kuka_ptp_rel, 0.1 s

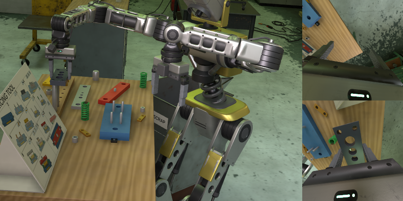R joints 106 56 -103 85 -82 91 -18, 490 -340 177, 0 0 -100, 73 -69 0, 58. L joints 114 43 -97 96 -71 98 -127, 447 194 265, 0 0 -100, 0 100 0, 110. Torso joints 378. Base. Camera 1494 1147 833, -66 -65 -38, -72 69 7

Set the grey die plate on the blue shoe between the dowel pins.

R: PTP_REL {A1 0.48, A2 0.15, A3 0.05, A4 4.90, A5 0.36, A6 -0.30, A7 4.72}
R: GRIP(47.1)
L: PTP_REL {A1 0.03, A2 -0.02, A3 0.02, A4 -0.06, A5 0.03, A6 0.05, A7 -0.03}
